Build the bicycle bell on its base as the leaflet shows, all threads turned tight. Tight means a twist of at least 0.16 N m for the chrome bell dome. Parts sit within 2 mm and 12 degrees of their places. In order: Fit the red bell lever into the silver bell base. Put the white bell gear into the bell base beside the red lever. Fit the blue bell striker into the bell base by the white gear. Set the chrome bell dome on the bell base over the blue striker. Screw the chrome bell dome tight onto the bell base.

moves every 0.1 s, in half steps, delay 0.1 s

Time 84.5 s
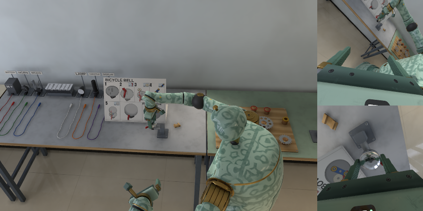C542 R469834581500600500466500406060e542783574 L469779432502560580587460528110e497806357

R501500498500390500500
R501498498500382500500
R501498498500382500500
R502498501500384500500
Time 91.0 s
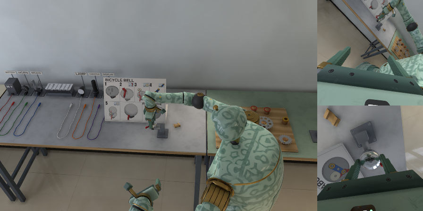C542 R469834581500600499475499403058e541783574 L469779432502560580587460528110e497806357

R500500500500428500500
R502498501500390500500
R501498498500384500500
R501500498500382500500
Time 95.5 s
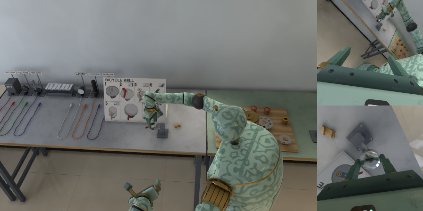C542 R469834581500600500447500415058e542784574 L469779432502560580587460528110e496806357

R500498500500400500509
R501498498500384500500
R503500499500382500500
R500498500500382500500
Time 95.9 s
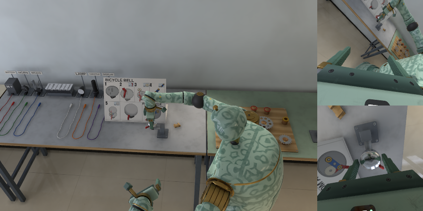C542 R469834581500600500504500400067e541782574 L469779432502560580587460528110e496806357

R500498500500400500486
R501500498500482500500
R502500501500570500500
R502500501500610500500
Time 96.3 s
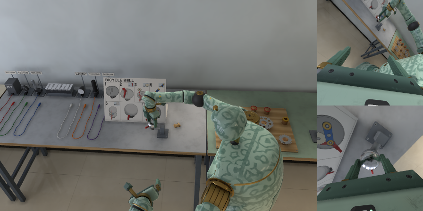C542 R469834581500600500562500422057e541780575 L469779432502560580587460528110e496806357

R502500501500618500500e499518497
R502500501500618500500
R502500501500612500500
R500500500500572500500
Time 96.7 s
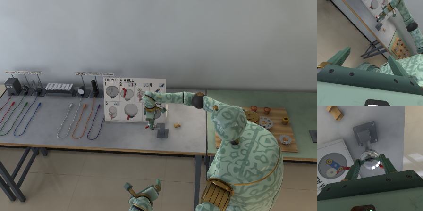C542 R469834581500600500477500403059e541783574 L469779432502560580587460528110e497806357

R499500502
R502500501500506500500
hold
hold
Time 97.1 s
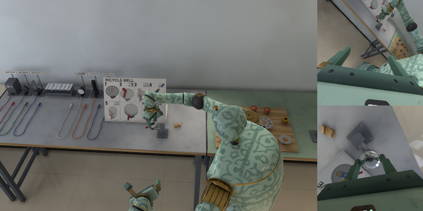C542 R469834581500600500448500415058e541784574 L469779432502560580587460528110e497806357

R502500501500502500517
hold
hold
hold
R501496498
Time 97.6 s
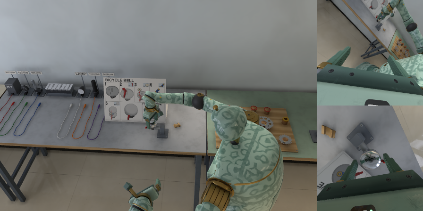C542 R469834581500600500447500415075e542784574 L469779432502560580587460528110e496806357

R501486498
R501472498500498500500
R505456499502486504500
R511446497505472510500
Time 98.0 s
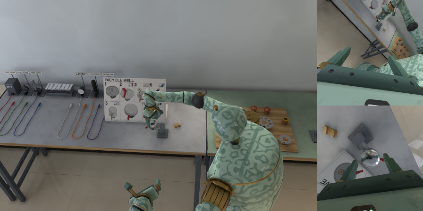C542 R470830581500600500449500414075e542782574 L469779432502560580587460528110e497806357

R520440494511458516500
R527438491515448521500
R526446488516452519500
R523454489515460518500
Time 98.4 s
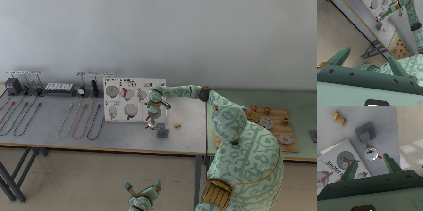C542 R474817579485599507480504402075e551778583 L469779432502560580587460528110e497806357

R517468492512472514500
R511482493507484507500
R505492496503494502500
hold
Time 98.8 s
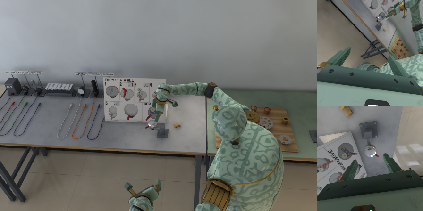C542 R477811577475596511497511401075e559776589 L469779432502560580587460528110e497806357

hold
hold
hold
hold
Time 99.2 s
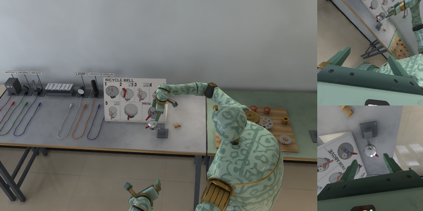C542 R477811577475596512497511401075e559776589 L469779432502560580587460528110e497806357

hold
hold
hold
hold
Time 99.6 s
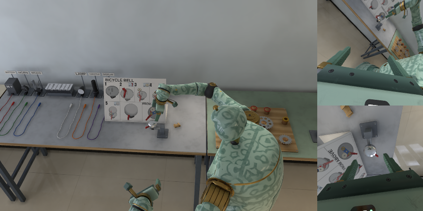C542 R477811577475596512497511401075e559776589 L469779432502560580587460528110e497806357

done
